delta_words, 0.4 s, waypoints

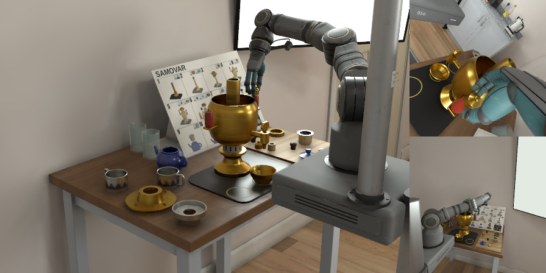R 149 494 1743, -1 100 -1, -48 -1 -88, 34, tips 12 16 105, 20 63 105, 5 62 105. Base. Camera 730, 0 35 94, 100 1 0

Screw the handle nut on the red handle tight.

R near 1 tipaway 0 close 20t500509500i500491500m500492500 B500500500
